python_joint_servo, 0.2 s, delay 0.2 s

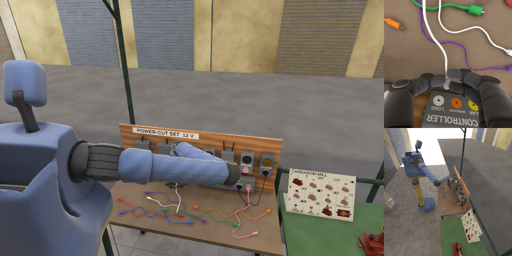R joints 48 60 -68 111 -74 -31 41, 653 -377 88, 19 1 -98, -2 100 0, 3, tips 0 -16 159, 15 6 160, -15 13 161. Torso joints 909. Base. Camera -593 -644 1197, 88 11 -46, 11 -99 -1
arm.servo_j([0.843, 1.045, -1.178, 1.944, -1.295, -0.545, 0.712])
arm.gripper.move(0.003)
arm.move_thumb(0.000, -0.016, 0.159)
arm.move_index(0.015, 0.006, 0.160)
arm.move_middle(-0.015, 0.013, 0.161)
torso.move(0.909)
base.move(0.000, 0.000, 0.000)

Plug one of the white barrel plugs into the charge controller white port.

arm.servo_j([0.898, 0.981, -1.247, 1.790, -1.289, -0.510, 0.760])
arm.gripper.move(0.000)
arm.move_thumb(0.000, -0.007, 0.154)
arm.move_index(0.015, 0.000, 0.156)
arm.move_middle(-0.015, 0.005, 0.156)
torso.move(0.910)
